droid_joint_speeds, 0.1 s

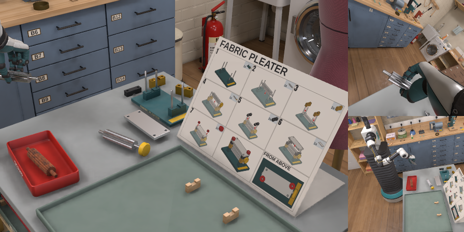R joints 14 46 104 64 -79 -23, 476 -374 162, 0 0 -100, 82 57 0, 20, tips 15 30 124, 24 65 125, 7 65 125, -10 43 56, -22 42 51. Torso joints 457. Base. Camera 11 -1606 786, 55 65 -52, 76 -65 0

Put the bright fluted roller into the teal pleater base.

[0.02, -0.05, 0.03, -0.06, -0.05, 0.03, 0.94, 0.000, 0.000, 0.000, 0.000, 0.000, 0.000, 0.000, 0.000, 0.000, 0.000, 0.000, 0.000, 0.000, 0.000, 0.000, 0.000, 0.026, 0.013, -0.04]
